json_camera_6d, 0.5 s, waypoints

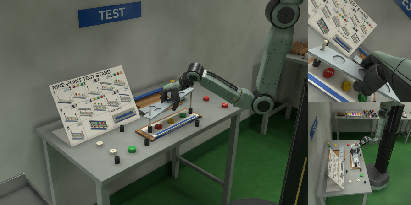R 84 19 1726, 0 85 52, -69 -38 61, 29, tips 19 34 148, 30 83 150, 8 81 149, -13 52 67. Base. Camera 863, 0 -90 -43
{"arm": {"position": [0.084, 0.019, 1.726], "rotation": [-0.720, 0.360, -0.593, -0.694, -0.379, 0.612], "gripper": 0.029, "thumb": [0.019, 0.034, 0.148], "index": [0.030, 0.083, 0.150], "middle": [0.008, 0.081, 0.149], "ring": [-0.013, 0.052, 0.067]}, "base": [0.000, 0.000, 0.000]}

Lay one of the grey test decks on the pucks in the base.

{"arm": {"position": [0.084, 0.023, 1.729], "rotation": [-0.724, 0.321, -0.610, -0.689, -0.363, 0.627], "gripper": 0.011, "thumb": [0.020, 0.037, 0.147], "index": [0.030, 0.080, 0.149], "middle": [0.008, 0.078, 0.149], "ring": [-0.013, 0.052, 0.067]}, "base": [0.000, 0.000, -0.001]}
